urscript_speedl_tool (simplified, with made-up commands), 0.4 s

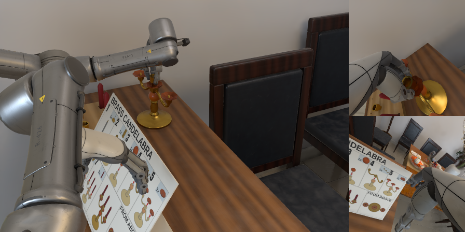R -116 518 572, 1 100 0, 97 -1 25, 104, tips 9 -10 133, 25 112 135, 7 113 135, -11 113 131. L -60 630 1260, 0 100 0, 44 0 -90, 29, tips 15 -26 134, 26 -71 135, 7 -71 135, -11 -43 71. Base. Camera 806, 1 53 85, 100 -2 0

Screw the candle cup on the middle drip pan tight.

right: speedl(in_tool([0.000, 0.000, 0.000, 0.00, 0.00, 0.00]), a=5)
right: rq_move(0)
right: set_thumb([0.000, 0.000, 0.000])
right: set_index([0.000, 0.000, 0.000])
right: set_middle([0.000, 0.000, 0.000])
right: set_ring([0.000, 0.000, 0.000])
left: speedl(in_tool([0.001, 0.000, -0.001, 0.00, 0.00, 0.22]), a=5)
left: rq_move(226)
left: set_thumb([0.001, -0.010, -0.001])
left: set_index([-0.002, 0.006, -0.001])
left: set_middle([0.000, 0.002, 0.000])
left: set_ring([0.000, 0.000, -0.012])
set_base([0.000, 0.000, 0.000])
